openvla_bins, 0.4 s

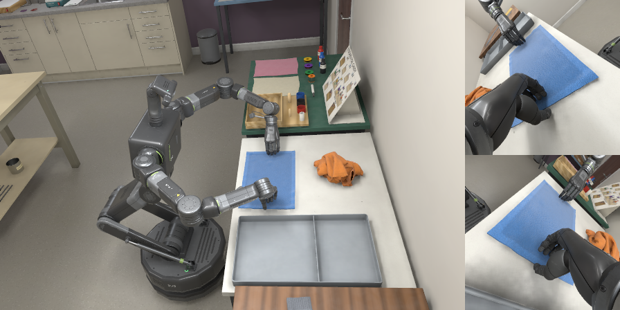R 149 221 1787, 13 78 61, 13 -63 77, 28, tips 15 25 124, 21 68 126, 4 68 126, -12 69 121, -28 71 109. L 198 -24 2093, 13 78 61, 12 -62 77, 28, tips 15 -25 125, 21 -68 126, 4 -69 125, -13 -69 121, -27 -71 109. Base. Camera 1305, -13 -78 -61

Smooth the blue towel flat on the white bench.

127 128 128 128 128 128 75 128 128 128 128 128 128 128 128 128 128 128 128 128 128 128 127 127 127 128 128 128 74 128 128 128 128 128 128 128 128 128 128 128 128 128 128 128 128 128 128
